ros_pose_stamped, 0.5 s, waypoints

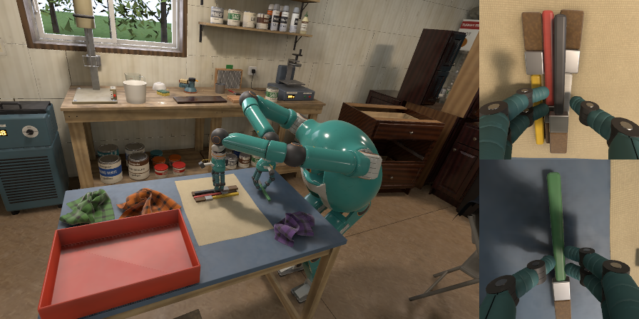R 420 -10 29, 1 -1 -100, 99 -15 1, 9, tips 0 -13 146, 12 13 147, -12 14 146. L 634 -51 42, -1 0 -100, -8 -100 0, 24, tips 0 22 146, 12 -20 146, -12 -20 146. Base. Camera 1026 844 689, -43 -78 -46, -90 43 11
right_pose: {position: {x: 0.4204, y: -0.0099, z: 0.0289}, orientation: {x: 0.759, y: 0.651, z: 0.000, w: 0.005}}
right_gripper: {position: 0.0093}
right_thumb: {thumb_x: 0.0000, thumb_y: -0.0129, thumb_z: 0.1457}
right_index: {index_x: 0.0115, index_y: 0.0133, index_z: 0.1472}
right_middle: {middle_x: -0.0115, middle_y: 0.0137, middle_z: 0.1463}
left_pose: {position: {x: 0.6337, y: -0.0513, z: 0.0421}, orientation: {x: -0.999, y: 0.042, z: 0.005, w: 0.001}}
left_gripper: {position: 0.0244}
left_thumb: {thumb_x: 0.0000, thumb_y: 0.0215, thumb_z: 0.1455}
left_index: {index_x: 0.0115, index_y: -0.0201, index_z: 0.1464}
left_middle: {middle_x: -0.0115, middle_y: -0.0199, middle_z: 0.1464}
base: {forward: 0.0000, left: 0.0000, turn_left: 0.000}

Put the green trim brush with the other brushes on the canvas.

right_pose: {position: {x: 0.4341, y: -0.0223, z: 0.0902}, orientation: {x: 0.721, y: 0.692, z: -0.002, w: 0.003}}
right_gripper: {position: 0.0000}
right_thumb: {thumb_x: 0.0000, thumb_y: -0.0030, thumb_z: 0.1418}
right_index: {index_x: 0.0115, index_y: 0.0045, index_z: 0.1440}
right_middle: {middle_x: -0.0115, middle_y: 0.0070, middle_z: 0.1436}
left_pose: {position: {x: 0.6123, y: -0.0124, z: 0.1024}, orientation: {x: -0.999, y: 0.040, z: 0.004, w: 0.001}}
left_gripper: {position: 0.0324}
left_thumb: {thumb_x: 0.0000, thumb_y: 0.0251, thumb_z: 0.1452}
left_index: {index_x: 0.0115, index_y: -0.0236, index_z: 0.1464}
left_middle: {middle_x: -0.0115, middle_y: -0.0238, middle_z: 0.1463}
